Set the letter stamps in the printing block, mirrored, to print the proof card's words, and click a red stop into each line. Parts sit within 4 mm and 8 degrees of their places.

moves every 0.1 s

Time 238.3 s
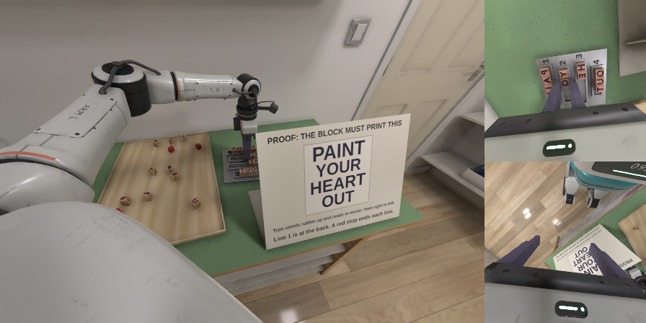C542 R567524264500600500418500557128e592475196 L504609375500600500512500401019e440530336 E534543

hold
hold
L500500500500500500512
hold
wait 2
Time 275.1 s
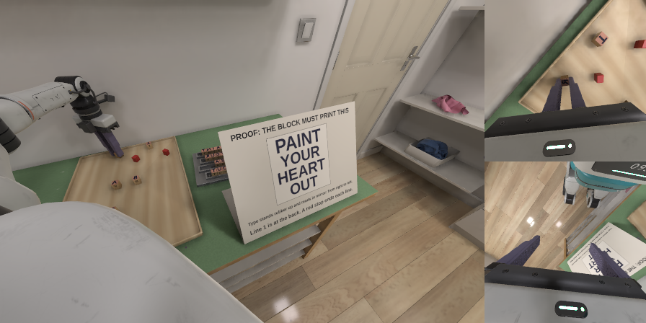C542 R567524264500600500418500557128e592475196 L371611382500600500597500477019e386538308 E534543

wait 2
L500499500
L500492500
L500483500
L500476500
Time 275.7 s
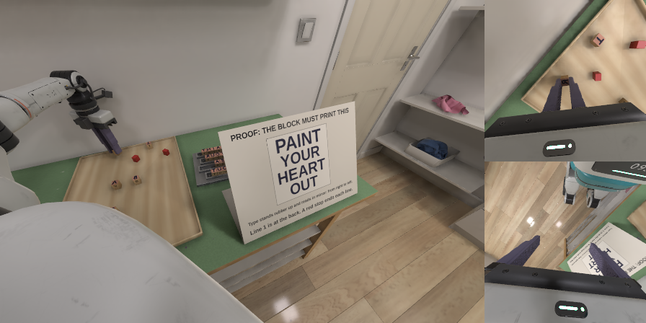C542 R567524264500600500418500557128e592475196 L371606382500600500597500477019e386537308 E534543

L501474500
L509478498500503500500
L521484496500507500500
L538489493500511500500
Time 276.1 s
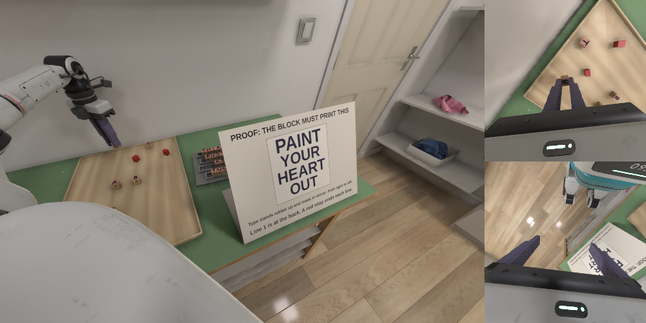C542 R567524264500600500418500557128e592475196 L377597381499600501596501471019e385537306 E534543

L553493491500516499500
L560497488499518499500
L562499488499518499500
L562500488499518499500
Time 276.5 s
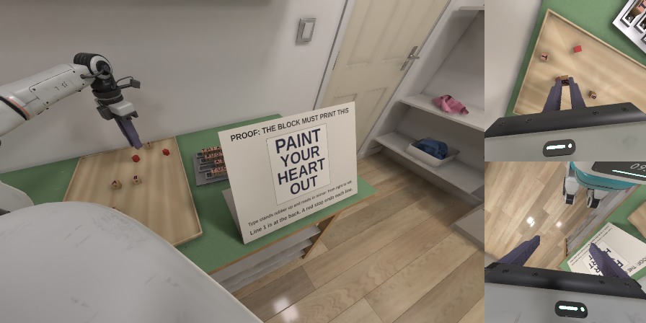C542 R567524264500600500418500557128e592475196 L403595376499600501584501446019e382537303 E534543

L562500488499518499500
L562501488499518499500
L562501489499519499500
L561500489499519499500
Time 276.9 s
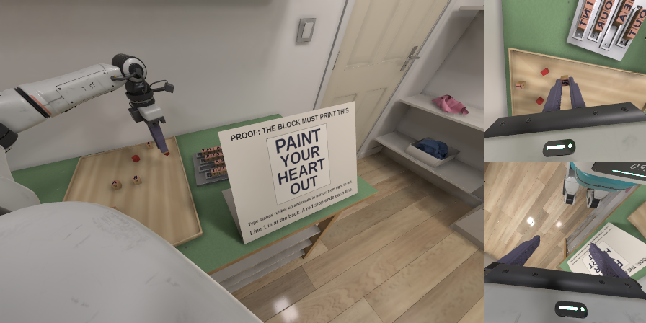C542 R567524264500600500418500557128e592475196 L429596370499600500566501425019e386536308 E534543

Re500500501 L561500489500518499500e518493520
L561500488500518499500
L559499489500518499500
L553501490499516500500
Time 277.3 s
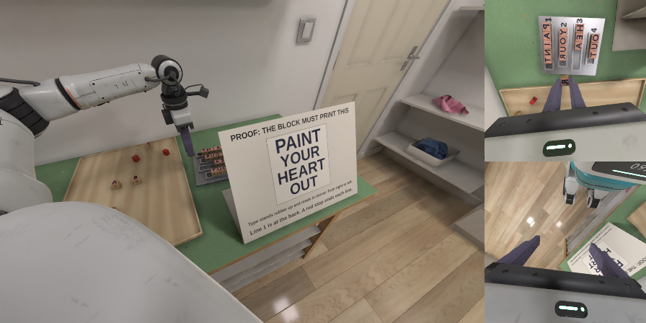C542 R567524264500600500418500557128e592475196 L455596365500600500544500410019e395533317 E534543

L546501491500514500500
L535502493500510499500
L524505495500507499500
L513508498500504499500
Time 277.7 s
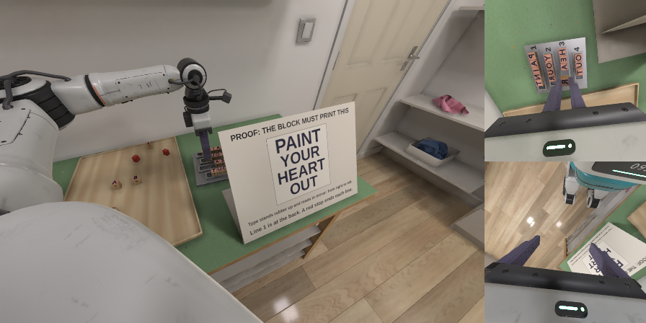C542 R567524264500600500418500557128e592475196 L469597362500600500531500405019e404532324 E534543

L505509499
L501508500
L500505500
L500503500
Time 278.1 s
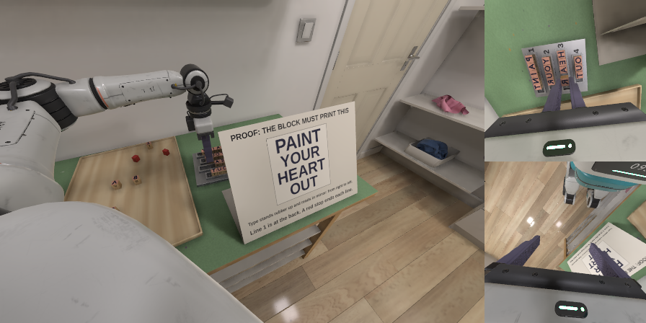C542 R567524264500600500418500557128e592475196 L470600362500600500530500405019e405533324 E534543

hold
hold
hold
L499503501
L498507501500501500500
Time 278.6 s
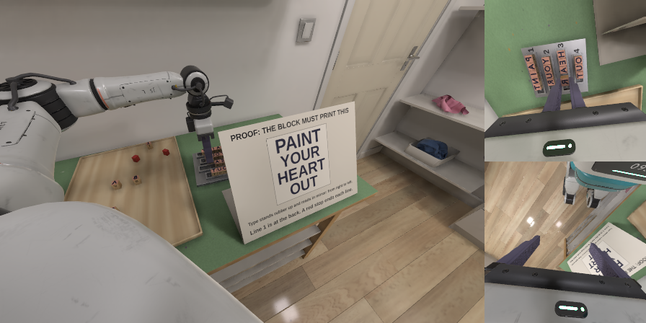C542 R567524264500600500418500557128e592475196 L470601362500600500530500405019e405533324 E534543

L499511500
L500513500
L500512500
L501510500
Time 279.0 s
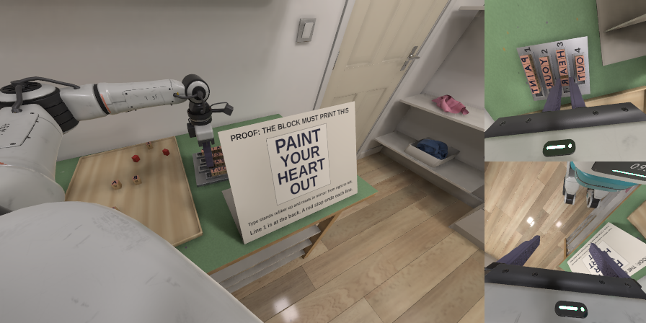C542 R567524264500600500418500557128e592475196 L469606363500600500529500404019e404535324 E534543

L502508501
L502506501
L501504501
L501503500
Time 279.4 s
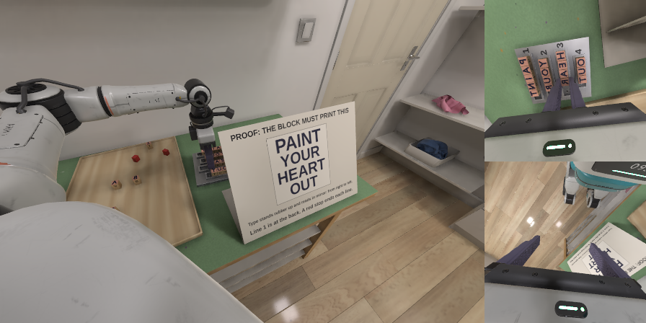C542 R567524264500600500418500557128e592475196 L470609363500600500529500404019e405535325 E534543

hold
hold
hold
L500501500500500500512
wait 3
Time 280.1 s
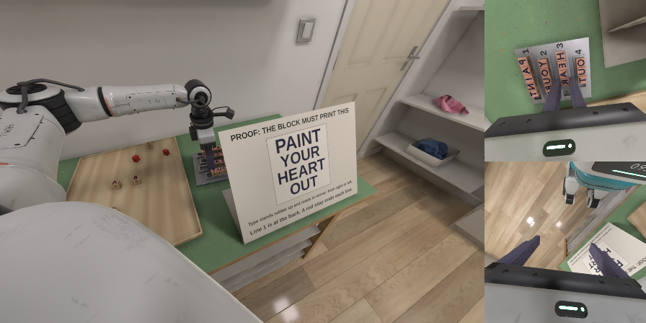C542 R567524264500600500418500557128e592475196 L470609363500600500529500404030e405535325 E534543

hold
hold
L500497500
L500492500
L500487500
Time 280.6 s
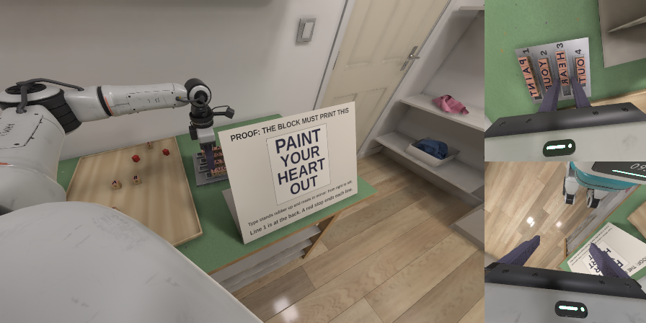C542 R567524264500600500418500557128e592475196 L470608363500600500529500404031e405535325 E534543

L500484500
L497484501500496500500
L492487504500490500500e498493498
L484490508499480500500
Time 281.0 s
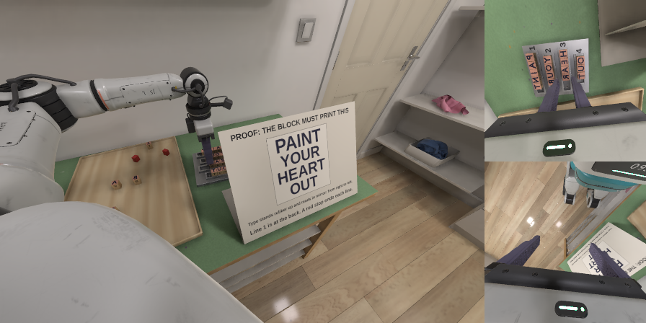C542 R567524264500600500418500557128e592476196 L469602363500600500534500406031e404533324 E534543

L476492512499468500500
L470496514500460500500
L467499514500457500500
L467500515500457500500
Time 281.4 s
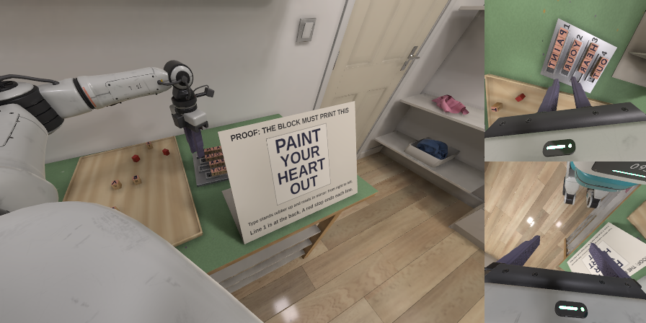C542 R567524264500600500418500557128e592475196 L456599369500600500580500440031e399533320 E534543

L468500516500457500500
L468500515500457500500
L467500514500457500500
L467500515500458501500
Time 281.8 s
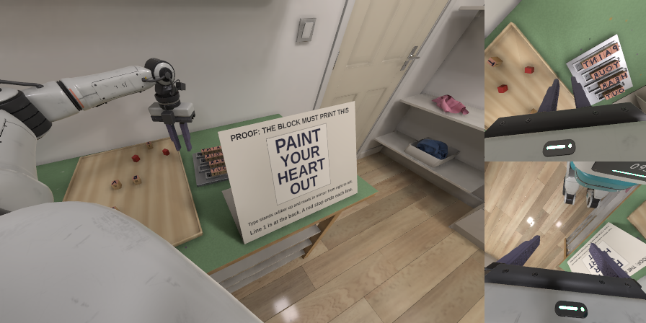C542 R567524264500600500418500557128e592475196 L442599376501600500600499501031e395535317 E534543

L468500515500458501500
L468500515500457500500
L467500515500457500500
L467500515500458500500e500498499
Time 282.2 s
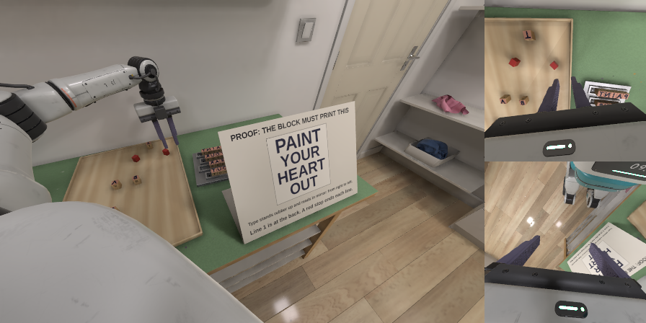C542 R567524264500600500418500557128e592475196 L428599382501600499579500561031e394535316 E534543

L468500515501458500500e500496500
L468500515501457501500
L468500515500457501500
L468501515500458500500
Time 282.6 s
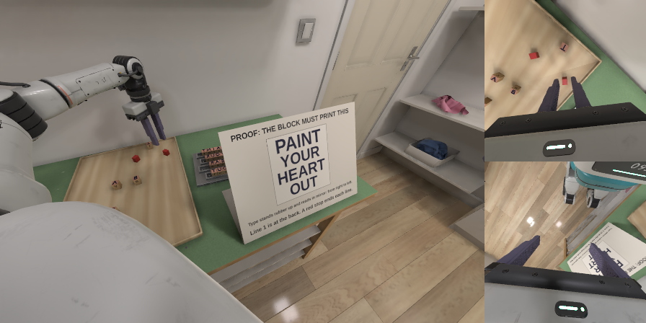C542 R567524264500600500418500557128e592476196 L414599389500600500526500597031e395535317 E534543

L468500515500458500500
L470500514500460501500
L474500512500465501500
L479502510501472501500
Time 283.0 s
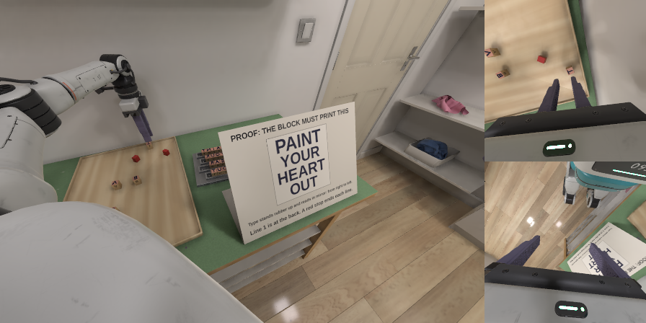C542 R567524264500600500418500557128e592476196 L401599395501600499467501594031e399534320 E534543

L484504508501480501500
L490507505500487500500
L496509503500494500500
L498509501
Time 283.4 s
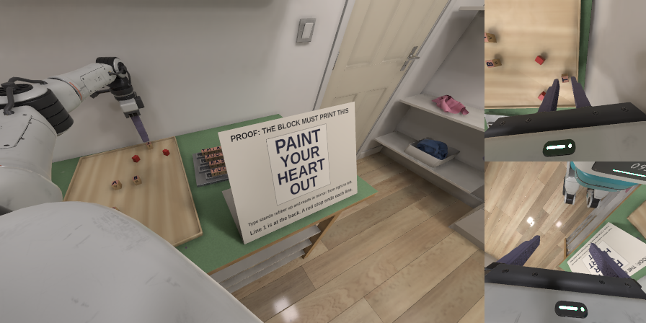C542 R567524264500600500418500557128e592476196 L397602397501600500447501585031e402535323 E534543

L499507500
L500504500
L500502500
L500501500
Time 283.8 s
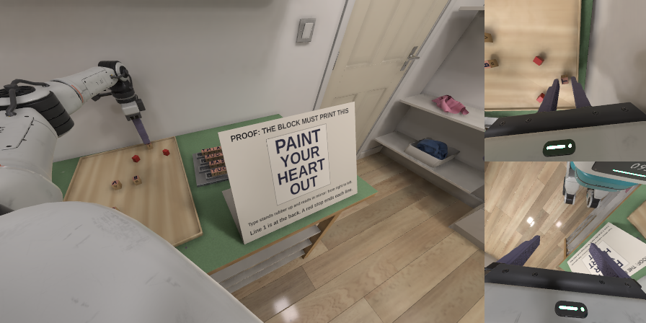C542 R567524264500600500418500557128e592476196 L396604397500600500447500585031e402536323 E534543

hold
hold
L501499500
L502498501
L503498501
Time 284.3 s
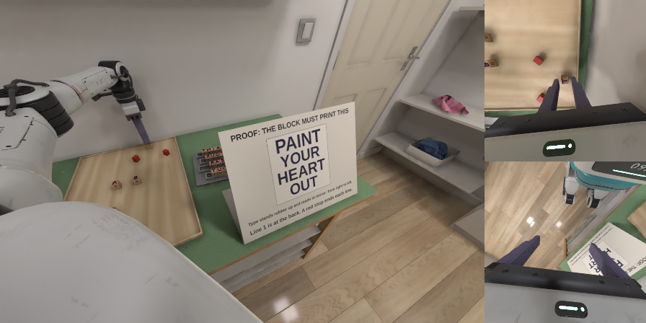C542 R567524264500600500418500557128e592476196 L397604398500600500447500585031e402536323 E534543

L504500501
hold
L501501500
L501501500
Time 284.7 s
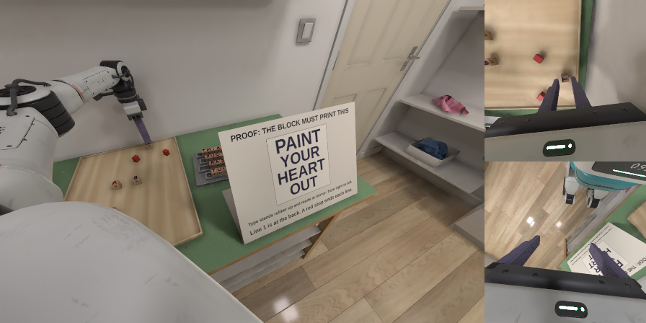C542 R567524264500600500418500557128e592476196 L398604398500600500447500585031e402536323 E534543

L500501500500499500500
hold
hold
hold
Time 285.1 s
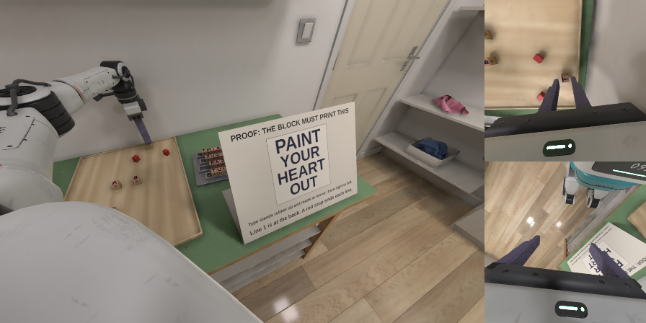C542 R567524264500600500418500557128e592476196 L398604398500600500447500585031e402536323 E534543

L500505500
L500510501
L500513501
L501514500
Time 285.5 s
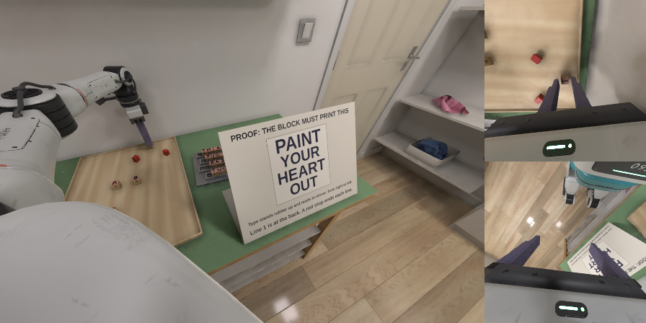C542 R567524264500600500418500557128e592476196 L398609398500600500447500585031e403537323 E534543

L500511500
L500506500500500500469
L500502500
hold
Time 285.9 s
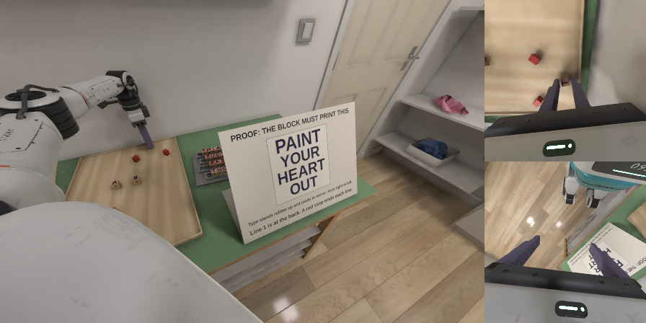C542 R567524264500600500418500557128e592476196 L398611398500600500447500585020e403538323 E534543

hold
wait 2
L500499500
L500491500
L500483500
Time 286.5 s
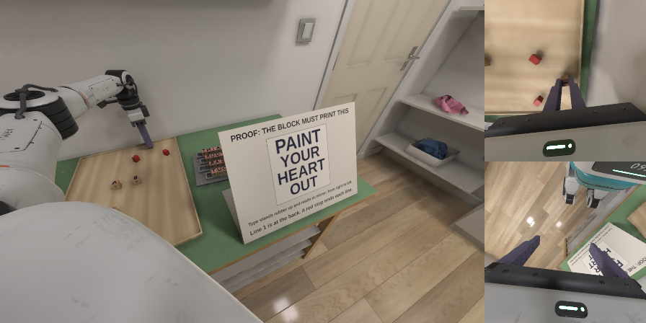C542 R567524264500600500418500557128e592476196 L398610398500600500447500585019e403538323 E534543

L500477500
L501474499500501500500
L504478497500507500500
L510484494500514500500
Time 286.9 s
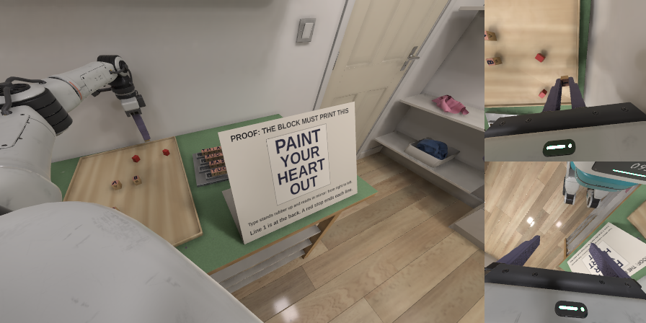C542 R567524264500600500418500557128e592476196 L399599398500600500450500587019e401535322 E534543

L518489490500526500500
L526493486500537500500
L529496484500542500500
L530499484499543500500
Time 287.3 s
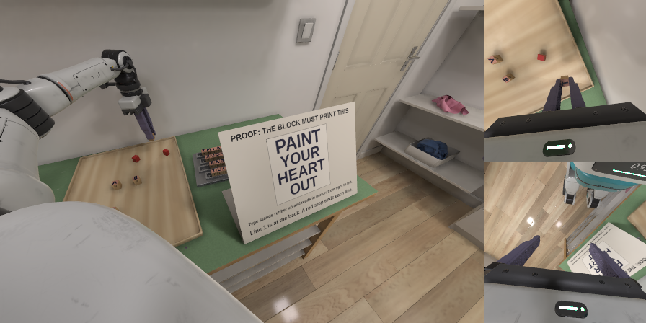C542 R567524264500600500418500557128e592476196 L409596392500600501498499600019e396535318 E534543

L530500484499543500500e494498494
L530500484499543500500
L529500484500542500500
L529501484500542500500
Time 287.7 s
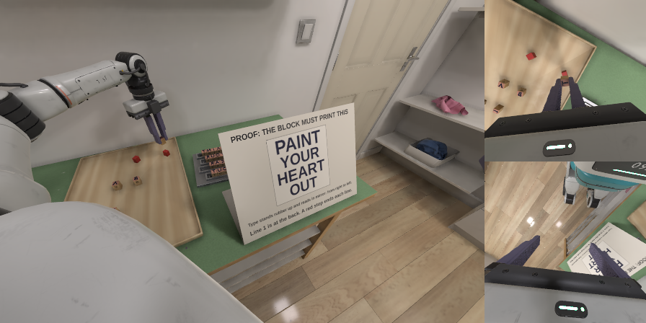C542 R567525264500600500417500557128e593476196 L421597385499600500559500580019e393535315 E534543

L530500484499543500500
L530500484499543500500
L529500484500542499500
L529500484500542499500
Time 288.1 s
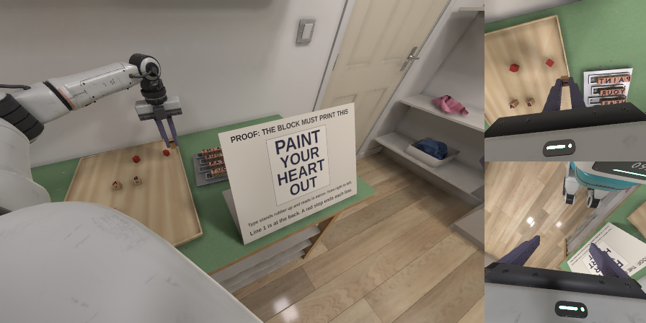C542 R567525264500600500418500557128e593476196 L434597378500600501596500528019e393535315 E534543

L529500484499543500500
L530500484499543500500
Re500501500 L530500484500542500500e506495505
L529500484500542500500
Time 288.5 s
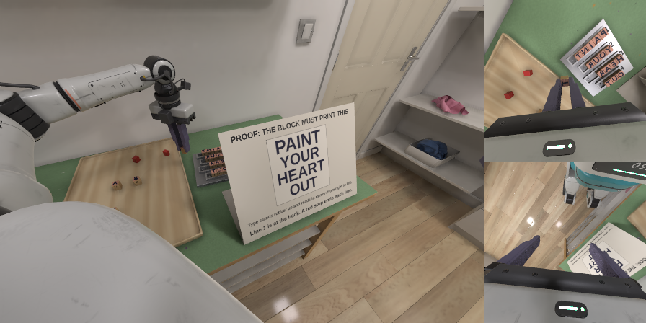C542 R567525264500600500418500557128e593476196 L447597371500600500593500464019e395535317 E534543

L529499485500542500500
L528500484499542500500
L526500486500538500500
L522500488500532500500
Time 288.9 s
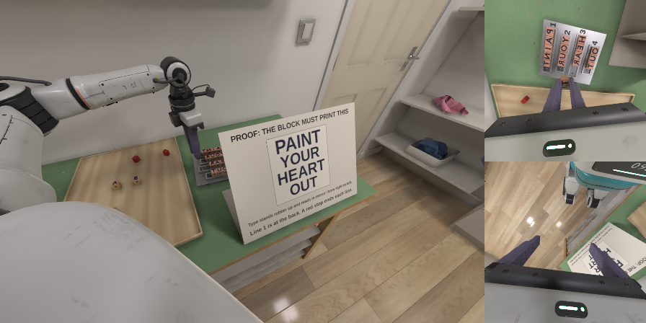C542 R567525264500600500418500557128e593476196 L459596364500600500556501417019e398534320 E534543

L517502491500524500500
L512505494499517500500
L506508497500509499500
L503509499500504499500
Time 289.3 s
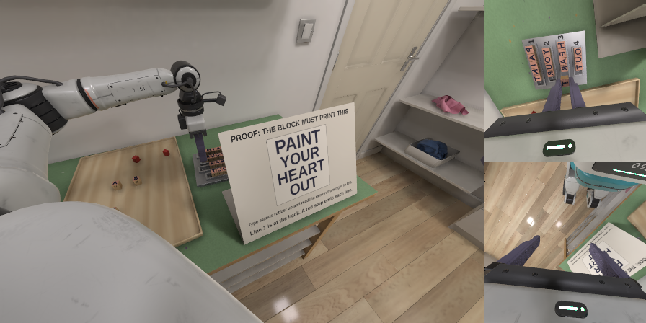C542 R567525264500600500418500557128e593476196 L465598361500600500531500405019e401534321 E534543

L500508499
L500506500
hold
hold
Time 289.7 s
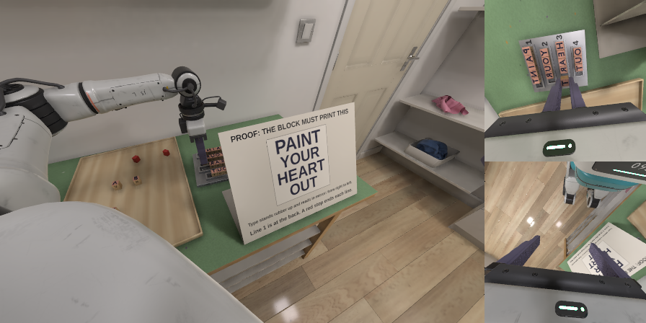C542 R567525264500600500418500557128e593476196 L465601361500600500530500405019e400535321 E534543

L500500500
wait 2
L500504500
L500507500
L500510500
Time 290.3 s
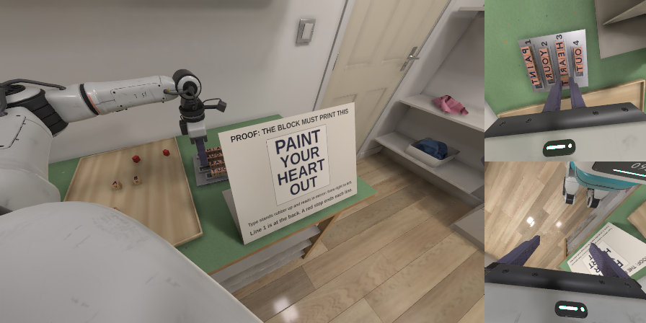C542 R567525264500600500418500557128e593476196 L465603361500600500530500405019e400535321 E534543

L501513500
L501513500e502498500
L501510501e503498502
L502507501
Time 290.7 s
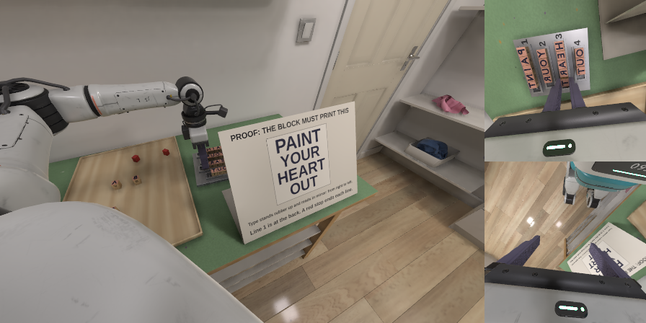C542 R567524264500600500418500557128e592476196 L465607361500600500530500405019e401534322 E534543

L502506501
L501505501
L501503500
hold
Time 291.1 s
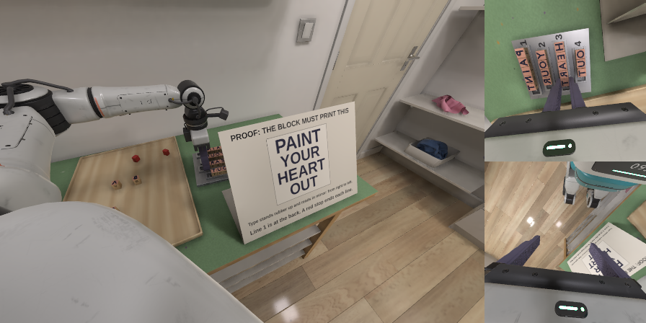C542 R567524264500600500418500557128e592476196 L466609362500600500530500405019e402535322 E534543

hold
hold
L500501500500500500512
hold
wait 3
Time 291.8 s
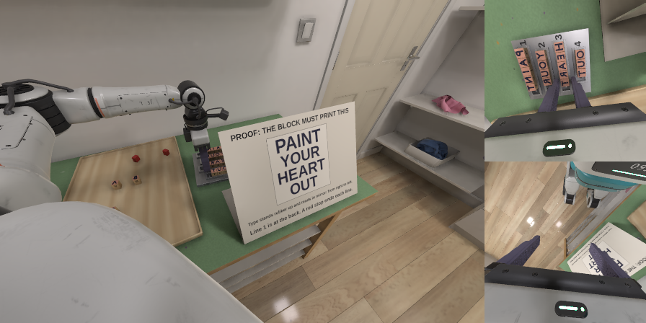C542 R567524264500600500418500557128e592476196 L466609361500600500530500405031e402535322 E534543

hold
L500497500
L500492500
L500487500
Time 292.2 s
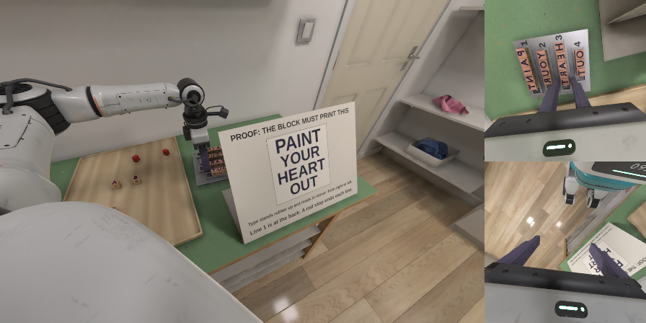C542 R567524264500600500418500557128e592476196 L466607361500600500530500405031e402535322 E534543

L500484500
L495484501500501500500
L486486503500503500500
L469490506500506501500
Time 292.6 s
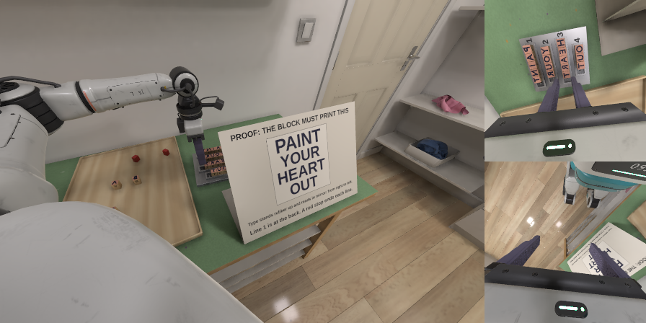C542 R567524264500600500418500557128e592476196 L461601362500600500527500404031e400534321 E534543

L450493509500510501500
L439496511500513500500
L436499512500514500500
L436500512500514501500
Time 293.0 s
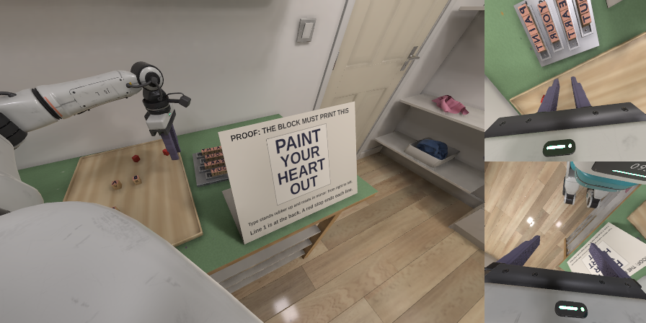C542 R567524264500600500418500557128e593476196 L435599367501600500508500400031e388536311 E534543

L436500512500513501500
L436500511500513501500
L436500511500514501500
L440500511500513501500
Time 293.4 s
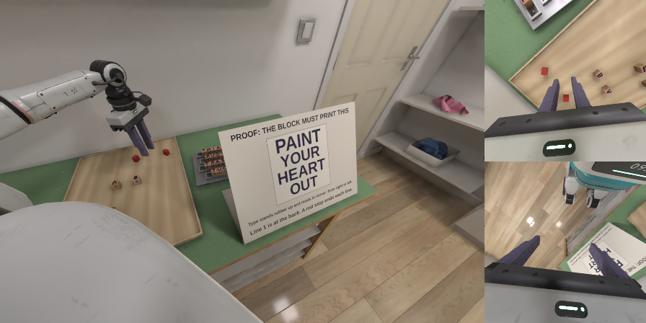C542 R567524264500600500418500557128e592476196 L408599372501600500488500401031e382537303 E534543

L447501510500511501500
L458502508501509501500
L469504506501507501500
L481506504500505501500
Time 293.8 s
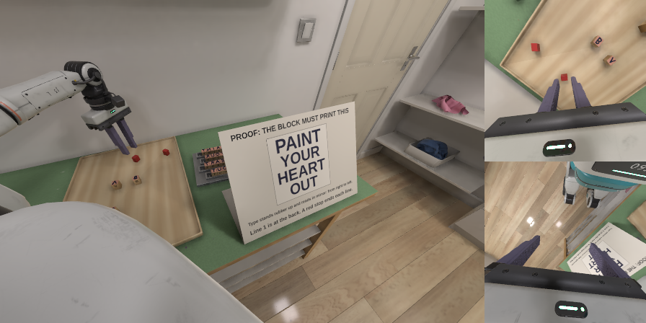C542 R567524264500600500418500557128e593476196 L391600376501600500476500403031e381538301 E534543

L491510503
L497510501
L499507500
L500504500
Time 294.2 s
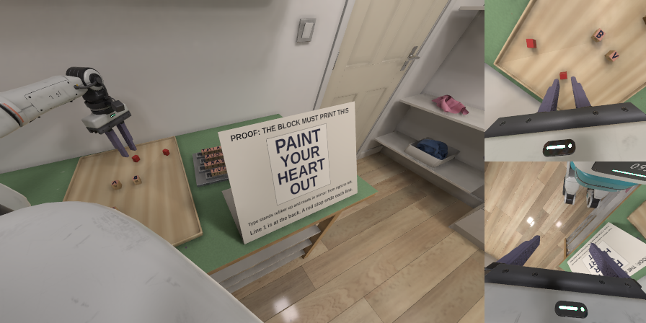C542 R567524264500600500418500557128e592476196 L389604376500600499474500403031e381538301 E534543

hold
hold
hold
L501499501
L502498501500501500500
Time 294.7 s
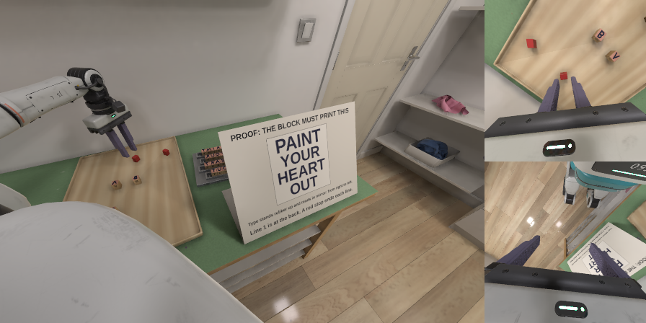C542 R567524264500600500418500557128e592476196 L390604376500600500474500403031e381538302 E534543

L503499501
L503500501
L502501501
L501501501
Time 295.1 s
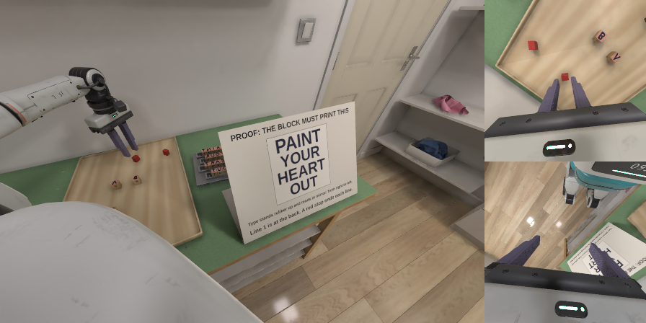C542 R567524264500600500418500557128e592476196 L391604377500600500474500404031e382538302 E534543

hold
L500501500
hold
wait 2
L500504500
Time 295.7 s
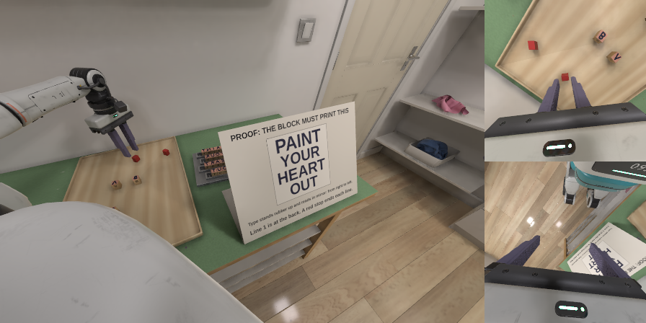C542 R567524264500600500418500557128e592476196 L391604377500600500474500404031e382538302 E534543

L500509500
L500513499
L500514500
L500511500
